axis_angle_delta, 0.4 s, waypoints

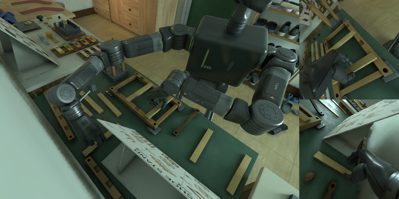R 596 -374 49, 0 0 -100, 30 95 0, 35, tips 15 22 124, 24 72 125, 6 72 125, -10 40 66, -22 39 59. L 317 -201 47, 5 20 -98, 35 91 21, 22, tips 15 -27 124, 23 -64 126, 7 -64 125, -10 -43 56, -22 -42 51. Base. Camera 793 -97 635, -63 -21 -75, -39 92 7

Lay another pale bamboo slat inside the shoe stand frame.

right position: 0.0 0.0 0.0; gripper: 3.6; thumb: 0.0 0.0 0.0; index: 0.0 0.0 0.0; middle: 0.0 0.0 0.0; ring: 0.0 0.0 0.0; little: 0.1 0.0 -0.1
left position: 0.3 0.4 -0.2; rotation: -0.93 0.36 0.04 10.8; gripper: 0.7; thumb: 0.0 -1.0 -0.2; index: -0.1 0.5 -0.1; middle: -0.1 0.3 -0.1; ring: 0.0 0.0 0.0; little: 0.1 0.1 0.1
base: 0.0 0.0 0.0
